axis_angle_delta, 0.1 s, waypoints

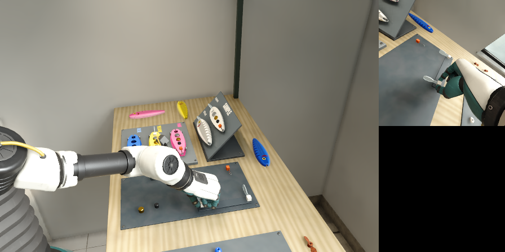R 350 -653 27, 9 10 -99, 73 -68 0, 3, tips 15 33 124, 16 58 126, 6 44 74, -10 40 66, -21 39 59. Base. Camera -148 -978 646, 69 49 -53, 56 -83 -4

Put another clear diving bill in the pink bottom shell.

position: 4.2 4.6 3.5; rotation: -0.10 0.16 -0.98 0.3; gripper: 0.0; thumb: 0.1 1.0 -0.2; index: 0.1 -0.7 -0.3; middle: 0.0 0.0 -0.3; ring: 0.0 0.0 -0.3; little: 0.1 0.0 -0.3
base: 0.0 0.0 0.0
